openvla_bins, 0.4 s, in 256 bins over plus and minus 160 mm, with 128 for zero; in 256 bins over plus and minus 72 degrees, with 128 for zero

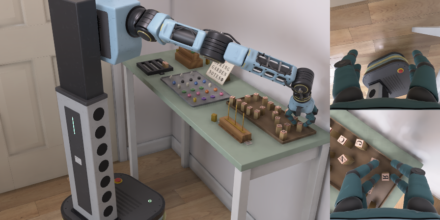R 504 32 1538, 23 58 78, 88 21 -42, 24, tips 19 -20 131, 19 20 131, -19 20 131, -19 -20 131. L -436 105 2287, 1 88 47, 95 -15 26, 112, tips 19 66 131, 19 -66 131, -19 -66 131, -19 66 131. Base. Camera 1626, -1 -88 -47

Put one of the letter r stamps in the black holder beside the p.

128 128 128 128 128 128 6 128 137 125 128 115 124 128 115 124 128 141 124 128 128 128 128 128 128 255 128 128 128 128 128 128 128 128 128 128 128 128 128 128 128
